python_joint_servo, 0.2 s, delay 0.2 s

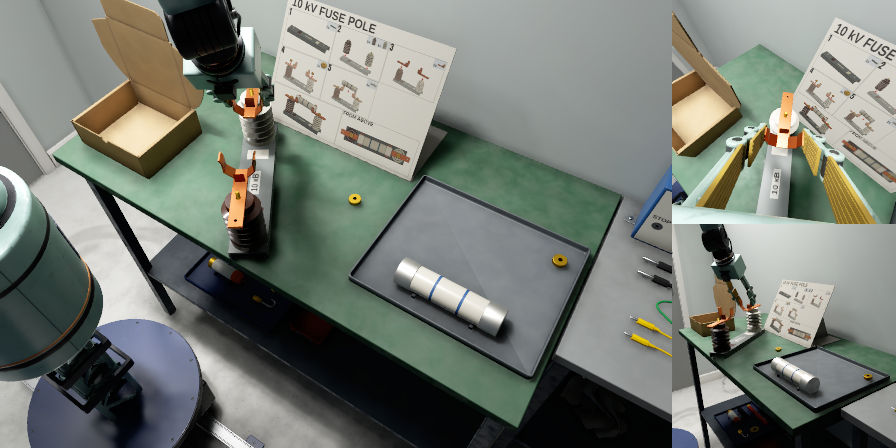R joints 40 30 141 -88 -32 -163, 549 -210 199, 45 30 -84, 56 -83 0, 68. Torso joints 231. Base. Camera -73 -871 918, 49 35 -80, 55 -83 -3
arm.servo_j([0.707, 0.522, 2.462, -1.544, -0.552, -2.850])
arm.gripper.move(0.068)
torso.move(0.231)
base.move(0.000, 0.000, 0.000)

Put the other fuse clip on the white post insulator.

arm.servo_j([0.707, 0.522, 2.461, -1.546, -0.551, -2.847])
arm.gripper.move(0.085)
